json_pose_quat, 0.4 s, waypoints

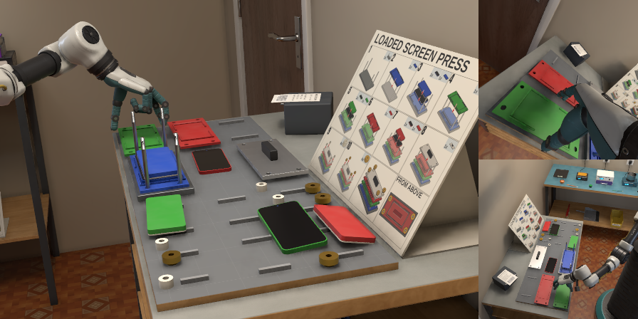R 614 -267 923, -1 0 -100, 64 -77 0, 96, tips 15 -9 124, 24 103 125, 6 102 125, -10 40 66, -22 39 59. Base. Camera -636 -1174 1327, 84 44 -32, 44 -89 -7
{"arm": {"position": [0.614, -0.267, 0.923], "rotation": [0.002, -0.941, -0.339, 0.002], "gripper": 0.096, "thumb": [0.015, -0.009, 0.124], "index": [0.024, 0.103, 0.125], "middle": [0.006, 0.102, 0.125], "ring": [-0.010, 0.040, 0.066], "little": [-0.022, 0.039, 0.059]}, "base": [0.000, 0.000, 0.000]}

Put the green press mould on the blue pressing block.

{"arm": {"position": [0.614, -0.266, 0.888], "rotation": [0.001, -0.941, -0.339, -0.003], "thumb": [0.015, -0.009, 0.123], "ring": [-0.010, 0.040, 0.065], "little": [-0.021, 0.039, 0.059]}}
